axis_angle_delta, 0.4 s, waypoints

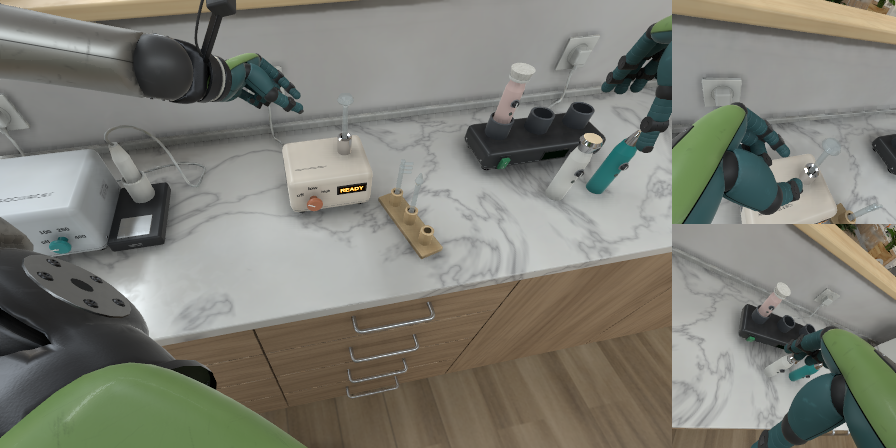R 615 0 1195, 0 0 -100, 89 46 0, 96, tips 15 -12 123, 21 106 124, 4 106 125, -13 107 122, -28 104 102. L 485 426 1107, 54 -53 -65, -67 -74 5, 14, tips 15 -26 125, 15 -68 126, 6 -43 74, -10 -40 66, -22 -39 59. Camera 109 46 1445, 49 38 -78, 62 -79 0

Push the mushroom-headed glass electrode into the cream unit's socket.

right position: 0.0 0.0 0.0; rotation: -0.69 -0.51 -0.52 0.1
left position: -1.2 -0.2 0.7; thumb: 0.0 0.0 0.0; index: 0.0 0.0 0.0; middle: 0.0 0.0 0.0; ring: 0.0 0.0 -0.1; little: 0.0 0.0 0.0
